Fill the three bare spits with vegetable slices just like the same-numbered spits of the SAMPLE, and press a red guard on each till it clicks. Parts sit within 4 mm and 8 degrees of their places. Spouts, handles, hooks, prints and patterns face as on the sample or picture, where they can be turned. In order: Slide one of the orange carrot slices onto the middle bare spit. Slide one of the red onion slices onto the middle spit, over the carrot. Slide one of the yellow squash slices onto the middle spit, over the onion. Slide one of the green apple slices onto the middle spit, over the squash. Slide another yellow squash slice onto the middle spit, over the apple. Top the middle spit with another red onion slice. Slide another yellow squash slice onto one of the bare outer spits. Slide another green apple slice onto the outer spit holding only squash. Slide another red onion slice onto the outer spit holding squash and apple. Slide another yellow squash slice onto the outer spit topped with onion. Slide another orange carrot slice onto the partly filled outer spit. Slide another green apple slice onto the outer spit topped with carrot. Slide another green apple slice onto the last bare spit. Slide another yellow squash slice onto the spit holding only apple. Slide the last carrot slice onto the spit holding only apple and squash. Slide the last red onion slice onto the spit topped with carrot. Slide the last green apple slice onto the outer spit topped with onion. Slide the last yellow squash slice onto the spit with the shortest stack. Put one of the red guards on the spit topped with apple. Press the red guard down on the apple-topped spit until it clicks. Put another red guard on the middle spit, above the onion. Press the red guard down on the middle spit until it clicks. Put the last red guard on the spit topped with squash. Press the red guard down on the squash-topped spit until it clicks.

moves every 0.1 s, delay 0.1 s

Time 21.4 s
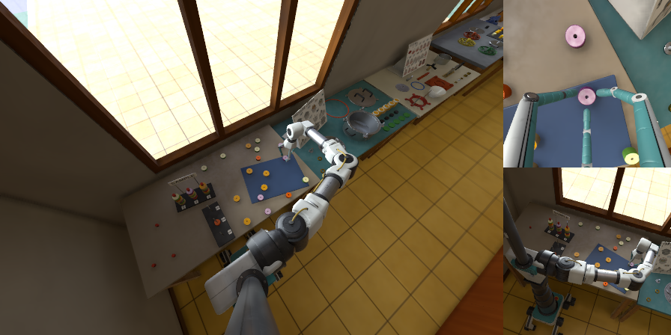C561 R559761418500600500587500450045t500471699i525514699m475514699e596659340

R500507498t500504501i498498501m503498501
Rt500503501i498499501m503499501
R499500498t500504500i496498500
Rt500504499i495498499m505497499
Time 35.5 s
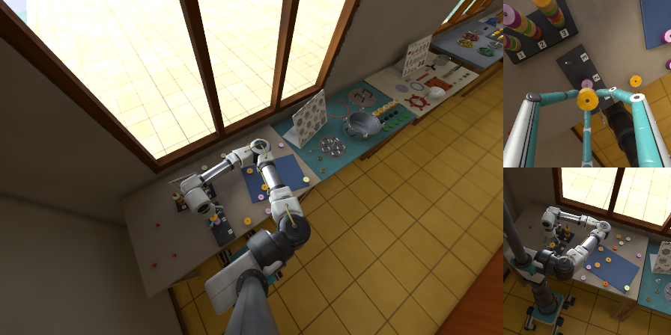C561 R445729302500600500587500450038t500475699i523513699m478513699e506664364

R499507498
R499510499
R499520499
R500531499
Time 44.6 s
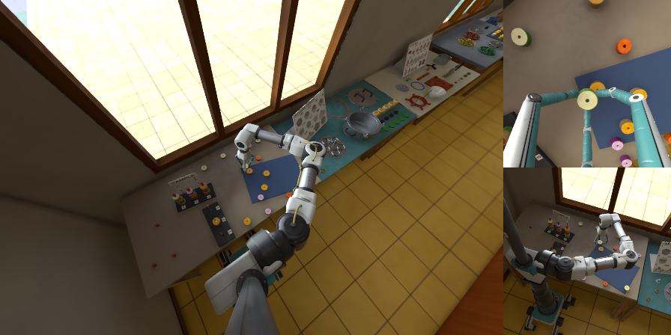C561 R484746387500600501587501450036t500476699i522513699m480512699e568664359

R473483441e488496505
R474483441
R473483441
R474484440
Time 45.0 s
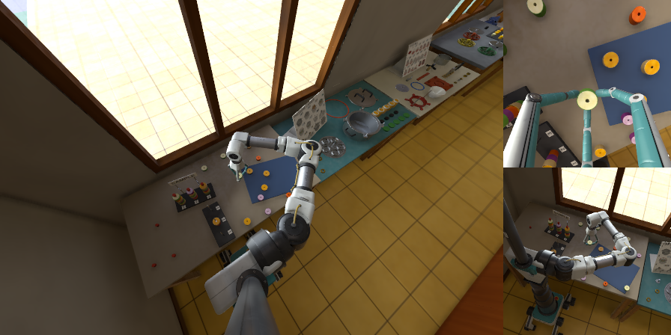C561 R475741367500600500587501450036t500476699i522513699m480512699e564663361

R473483441500499500500
R473483441
R473483441
R474484440
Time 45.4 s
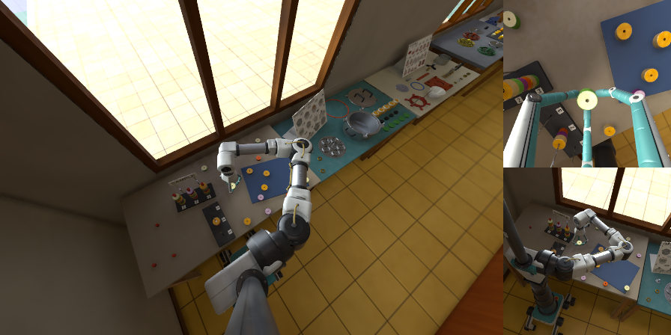C561 R465735347499600501587501451036t500476699i522513699m480512699e554663364

R474483441t500509498i486491495e456497507
R474483441
R473483441
R474484441
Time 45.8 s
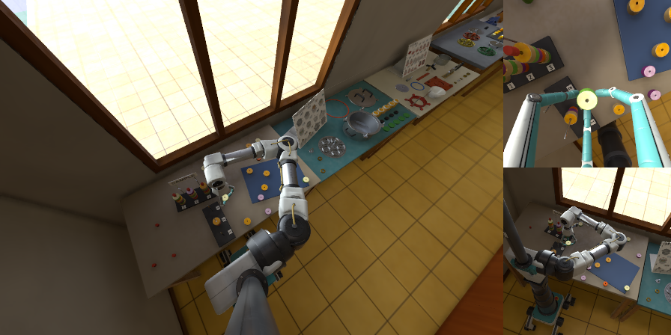C561 R456729327500600501587501451036t500476699i522512699m480512699e537663367

R475485443
R476486447
R480491456
R485496466
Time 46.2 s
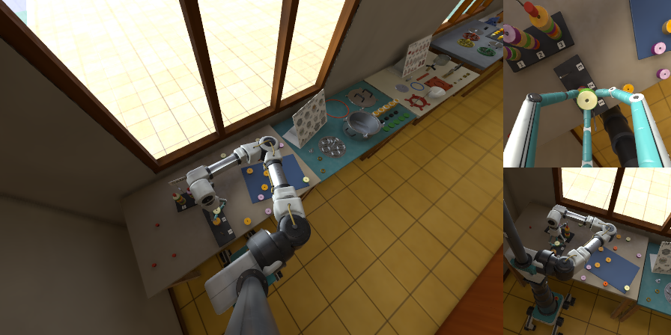C561 R448724308500600501587501451036t500476699i522512699m480512699e516662366

R492502479499500500500
R497506490
R500508497
R500507499
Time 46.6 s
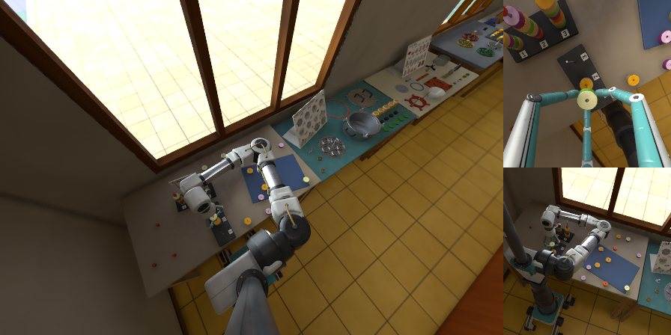C561 R446725301500600500587500451036t500476699i522512699m480512699e507663364

R500504499
R500502499t500509498i485493495
R500501499
hold
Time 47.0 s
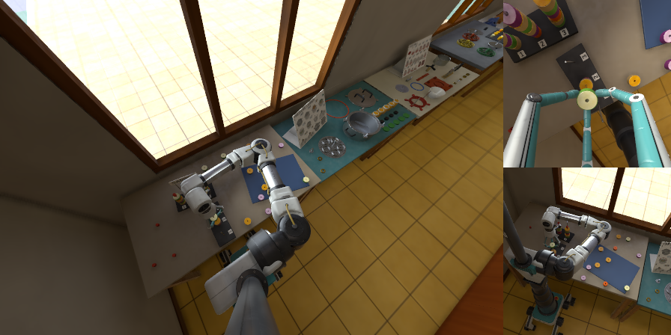C561 R445727301500600500587500451036t500476699i522513699m480512699e507664364

hold
R499499498
hold
hold
Ri486491495
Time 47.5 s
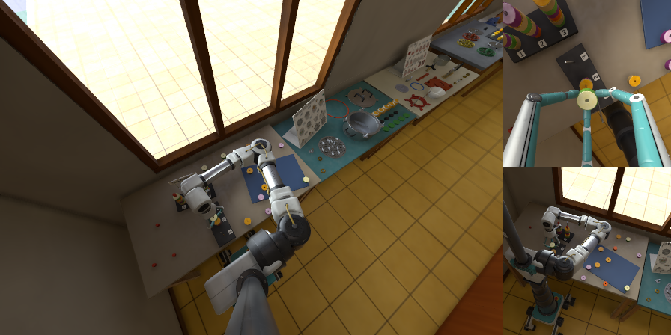C561 R445727301500600500587500451036t500476699i521513699m480512699e507664364

R500500499
hold
hold
R498502499
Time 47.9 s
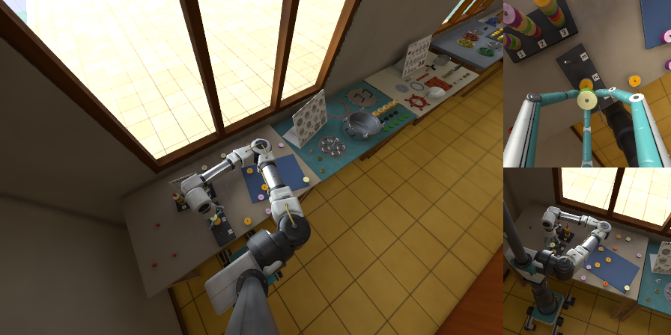C561 R445728301500600500587500451036t500476699i522512699m480512699e507664364

R497505499
R497507499
R498507499
R499507499
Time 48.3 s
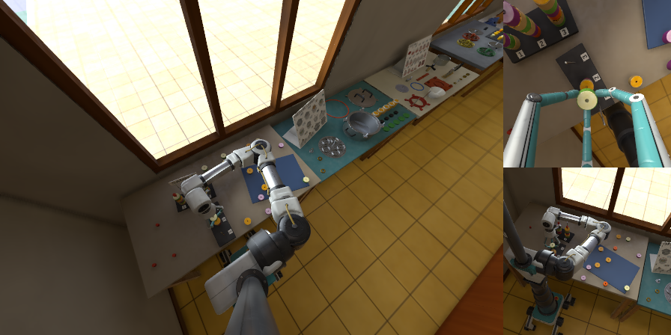C561 R445730301500600500587500451036t500476699i522512699m480512699e507665364

R500509499
R500516499
R500525499
R500534499
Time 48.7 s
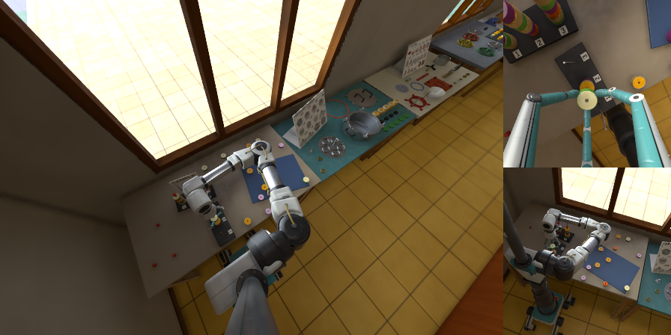C561 R445734302500600500587500451036t500476699i522512699m480512699e508667364

R500538498
R500535498e506515498
R500527498t500507499i490494497m510495498
R499516499t500502499i496498499m503498499
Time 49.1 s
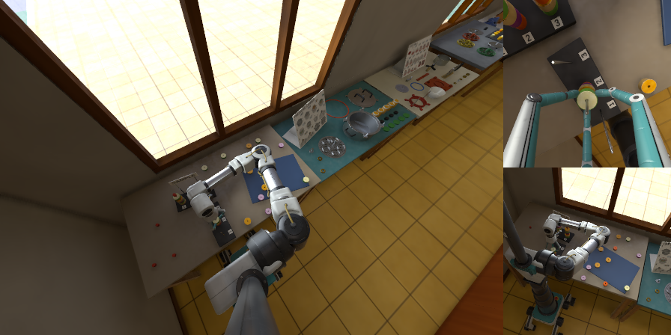C561 R445747301500600500587500451036t500476699i522512699m480512699e509674362

R500508499t500499500i501500500m499500500
R499502499t500499500i501501500m499501500
Rt500499500i501501500m499501500
Rt500498500i501501500m499501500
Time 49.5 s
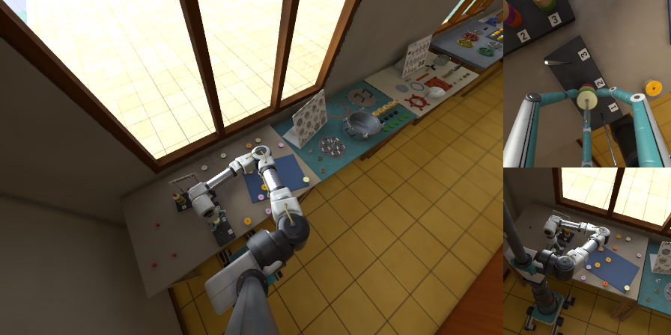C561 R445750302500600500587500451040t500474699i524514699m478513699e509675362

hold
Rm498501500
R500497499t500498500i502501500m497502500
R500486498t500493500i506503500m493504500
R500471499t500493500i506503500
R500454500
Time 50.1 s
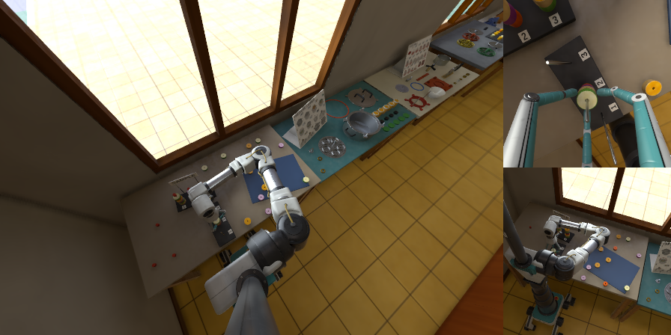C561 R445749302500600500587500451049t500469699i527515699m474515699e509675362

R500445504m498501500
R501450520
R502462538
R503477548
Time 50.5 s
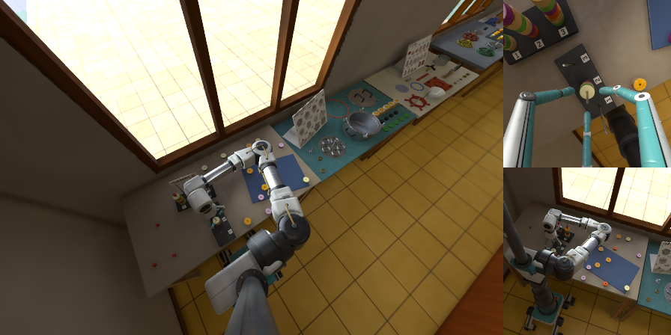C561 R445732304499600500587501451058t500465699i530517699m469518699e510666364

R503487546500499499500
R501494535
R500497523
R499498511
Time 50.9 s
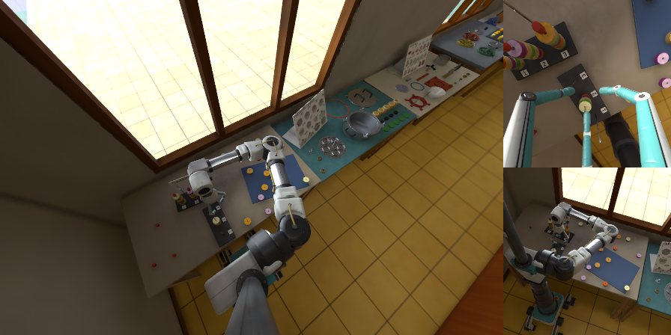C561 R446726320500600499588500452058t500465699i530517699m469518699e520662366

hold
hold
hold
R500499498
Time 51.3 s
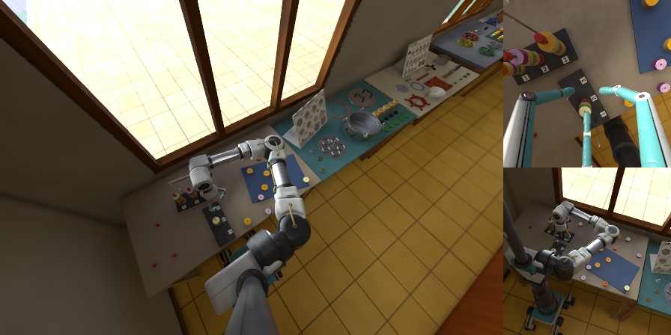C561 R446726323500600500588500452058t500465699i530517699m469518699e522661367

B493496500
B482489499
B469480499
B459474498
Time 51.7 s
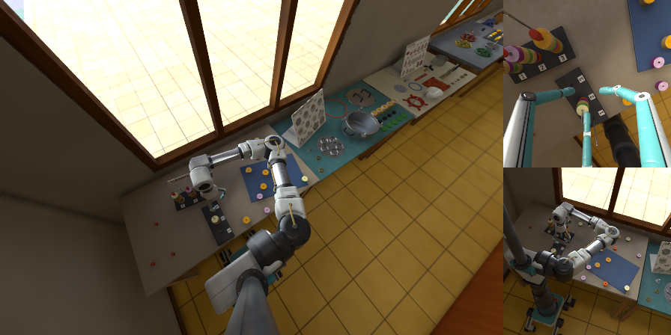C561 R448726323501600500588499452058t500465699i530517699m469518699e523661368

B452469498
R504499501500500501500 B448467498
B448468498
B452471498
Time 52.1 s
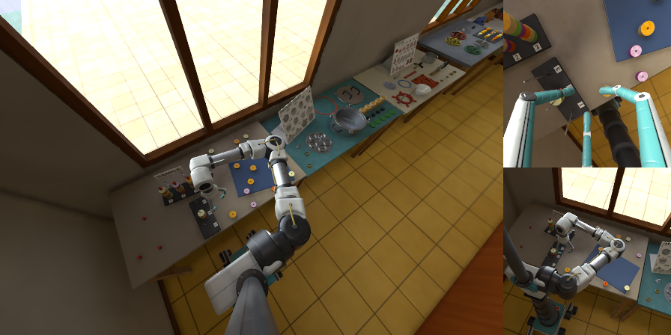C561 R447726324500600500588500452058t500465699i530517699m469518699e524661368

B460476498
B471483499
B483491499
hold
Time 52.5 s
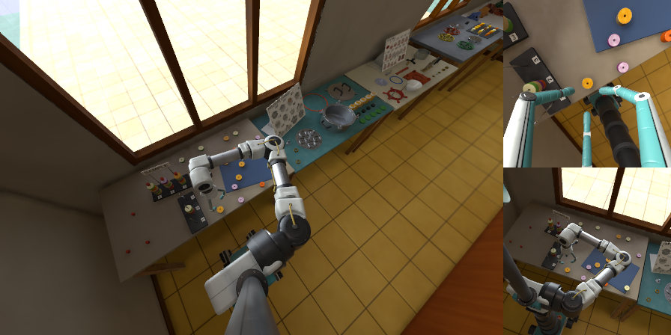C561 R444725323499600500588500452058t500465699i530517699m469518699e518661367

hold
hold
hold
R503499499
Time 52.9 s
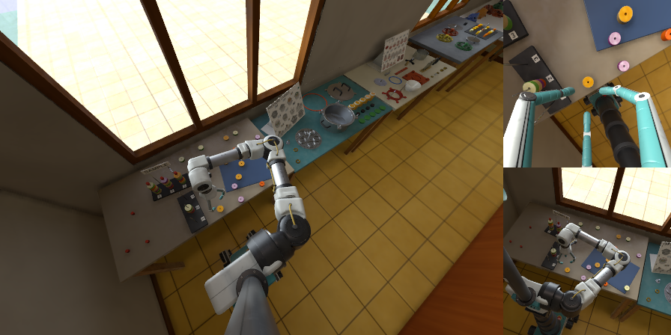C561 R445726322500600500588500452058t500465699i530517699m469518699e521661366

hold
hold
hold
hold
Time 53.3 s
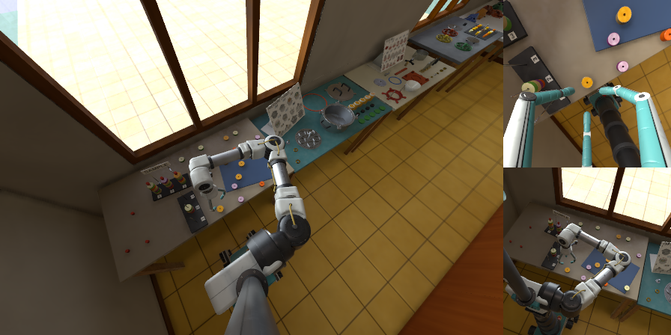C561 R446726323500600500588500452058t500465699i530517699m469518699e522661367

hold
R500511499
R500524499
R500540499
R499549499
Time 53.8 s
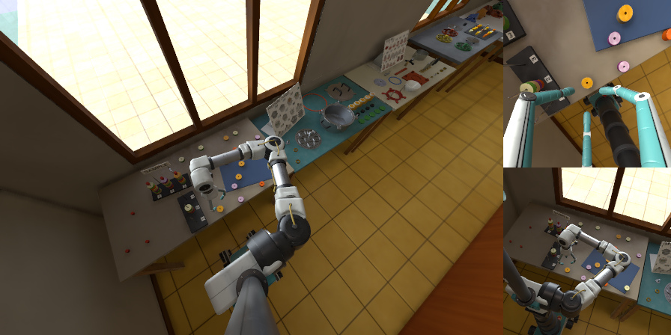C561 R446729323500600500588500452058t500465699i530517699m469518699e522663367

R499553499
R500551499
R500541499
R500531499
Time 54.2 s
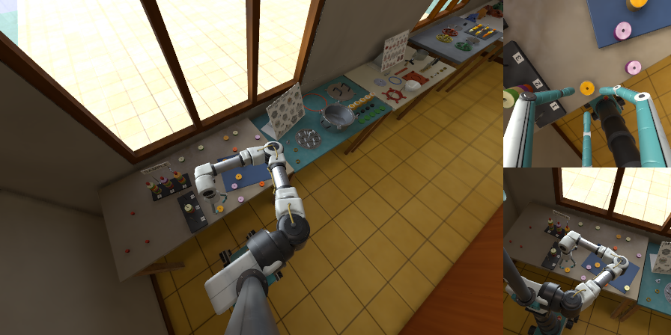C561 R446747323500600500588500452058t500465699i530517699m469518699e523672365

R500521499
R500515499
R500509499
R499505499
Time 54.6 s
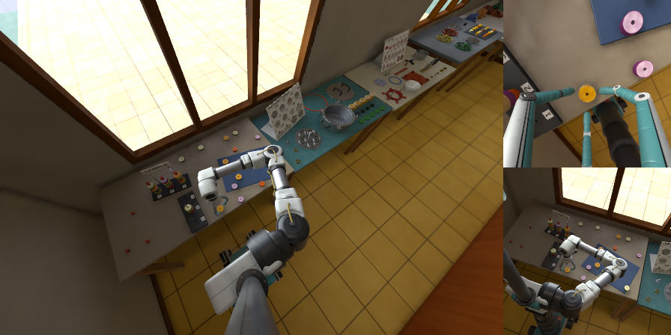C561 R446757323500600500588500452058t500465699i530517699m469518699e524677364

hold
hold
hold
R501508497t500501500i499500500m501499500
